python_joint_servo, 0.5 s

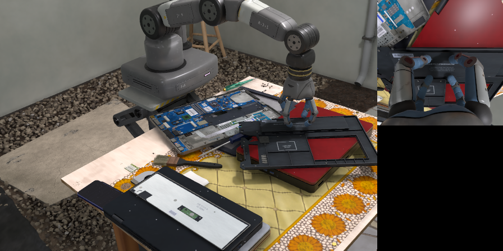R joints 0 65 40 0 75 2, 556 4 782, 0 0 -100, 100 -2 0, 50, tips 0 -32 123, 31 0 123, 0 32 123, -31 0 123. Torso joints 92. Camera 1120 -898 1410, -64 57 -52, 70 71 -7
arm.servo_j([-0.007, 1.135, 0.691, 0.000, 1.310, 0.032])
arm.gripper.move(0.050)
arm.move_thumb(0.000, -0.032, 0.123)
arm.move_index(0.031, 0.000, 0.123)
arm.move_middle(0.000, 0.032, 0.123)
arm.move_ring(-0.031, 0.000, 0.123)
torso.move(0.092)

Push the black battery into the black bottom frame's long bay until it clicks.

arm.servo_j([-0.007, 1.167, 0.691, 0.000, 1.281, 0.032])
arm.gripper.move(0.051)
arm.move_middle(0.000, 0.031, 0.123)
